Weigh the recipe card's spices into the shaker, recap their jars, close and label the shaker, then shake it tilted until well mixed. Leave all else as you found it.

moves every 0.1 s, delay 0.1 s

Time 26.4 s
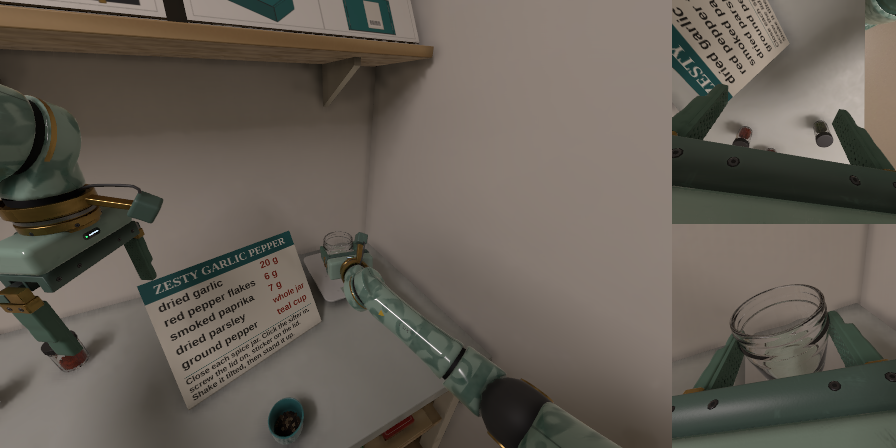C528 R506600403475515596597500525084e564596293 L432561309499600501473500404110e379529264

R499514500e491504494 L500499499500533500500
R500505499
hold
hold
hold
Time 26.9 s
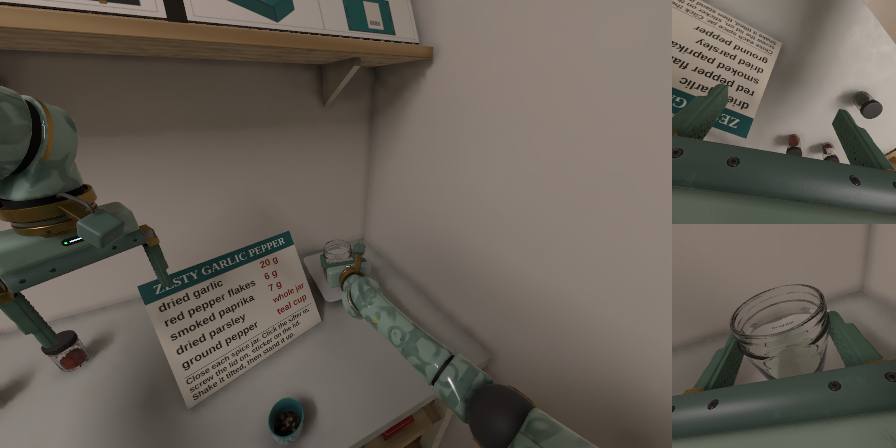C528 R506606404476515596597500525084e561597291 L432561309500600501438500421110e379530264

R500500499
R501503499
R500504499
R500503499
R500503499
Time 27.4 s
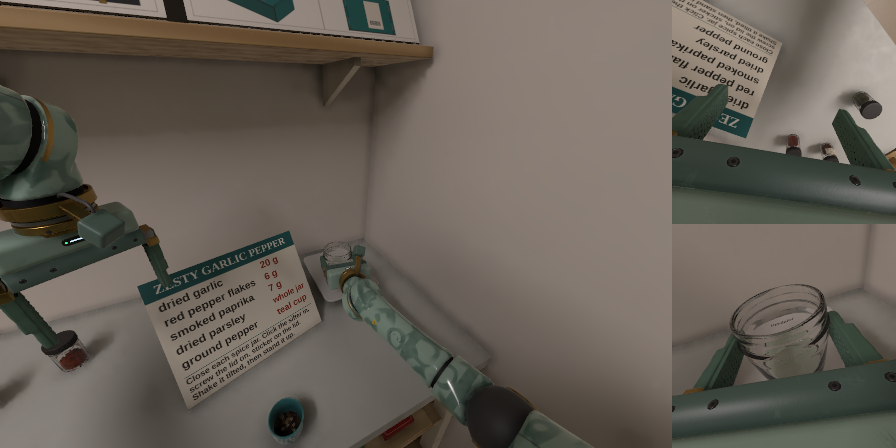C528 R506607404475515596597500525084e560598291 L432561309500600501438501421110e379530264

R501503500
R500502500
R500503499
R500504499
R500499500
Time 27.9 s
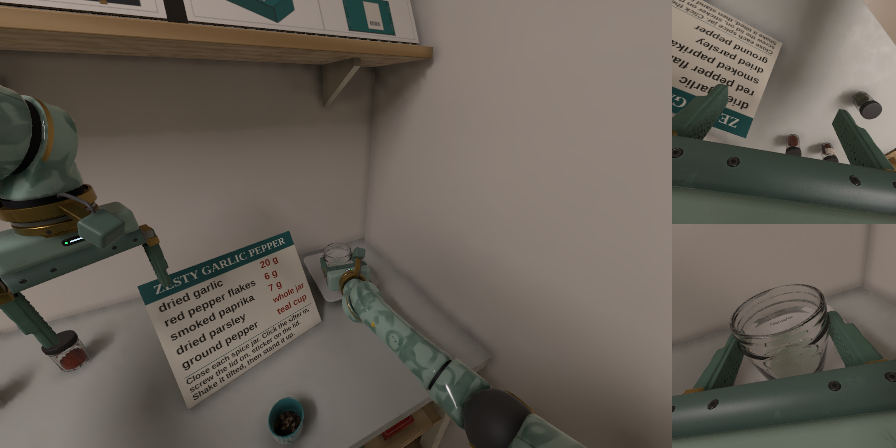C528 R506608404476514596597500525084e559598291 L432561309500600501439501421110e379530265

hold
hold
hold
hold
hold
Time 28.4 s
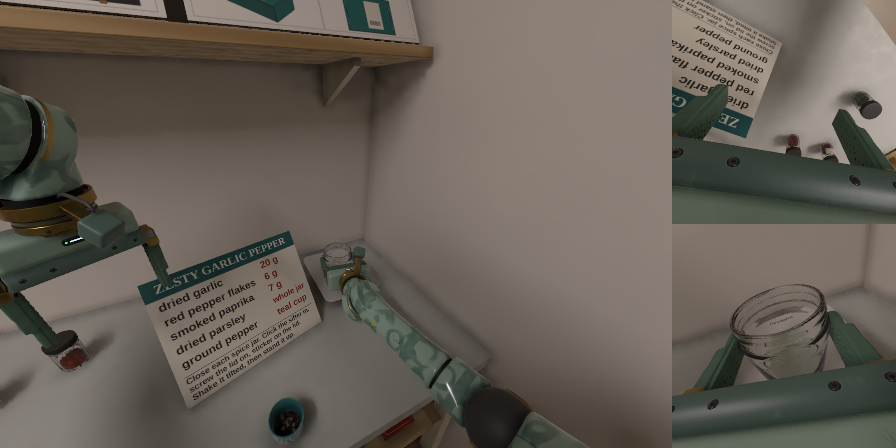C528 R506608404476515596597500525084e560598291 L432561309500600501439501421110e379530264

R500500499500500500526
hold
hold
hold
hold
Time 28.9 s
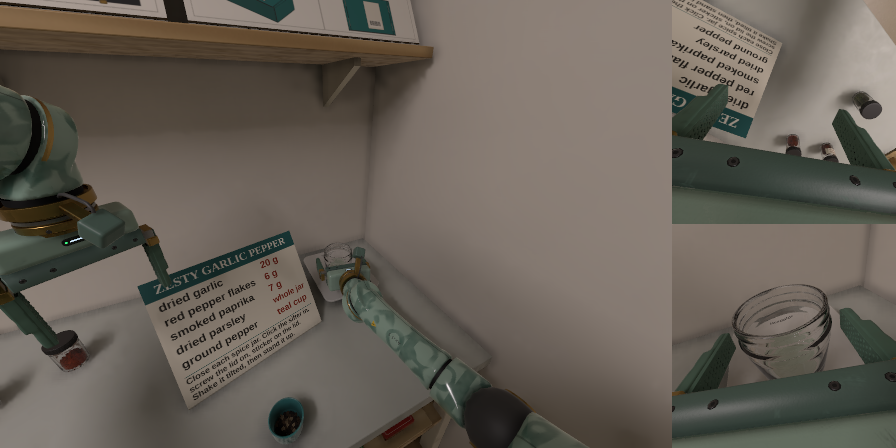C528 R506608404476515596597500525110e560598291 L432561309500600501439501421110e379530264

hold
R502498493
R506496479
R511494466499501500500
R513490459497503500500
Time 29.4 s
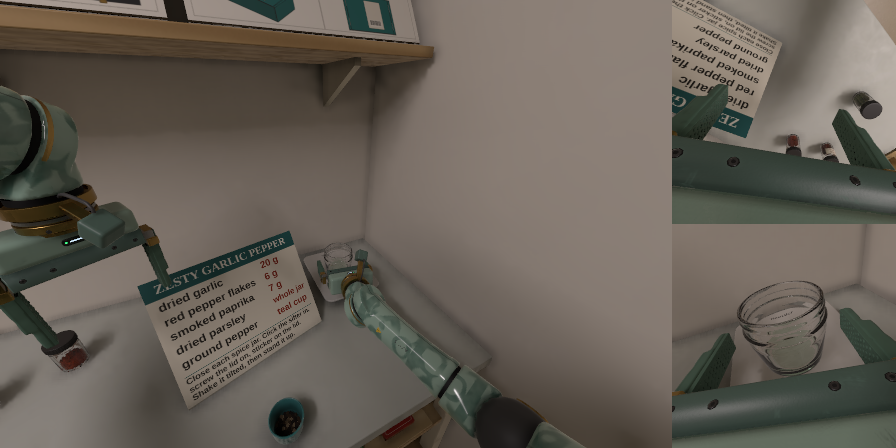C528 R508607396476516596597500524110e567602287 L432561309500600501439501421110e379530264

R515490461493506500460
R517493472490509499460
R519499486487512499460
R521505499486513499460
R523508507485513499460
